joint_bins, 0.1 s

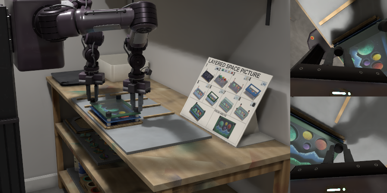R joints 97 28 -118 106 -65 0 -49, 428 -108 82, 0 0 -100, 57 -82 0, 24. L joints 97 31 -121 130 -65 -12 58, 301 108 83, 0 0 -100, 80 -60 0, 24. Torso joints 784. Base. Camera -224 -1583 609, 41 87 -28, 91 -42 0

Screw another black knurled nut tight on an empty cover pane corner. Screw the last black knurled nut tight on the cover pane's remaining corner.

122 129 134 126 124 124 171 0 130 125 123 127 133 128 82 0 130 128 128 128
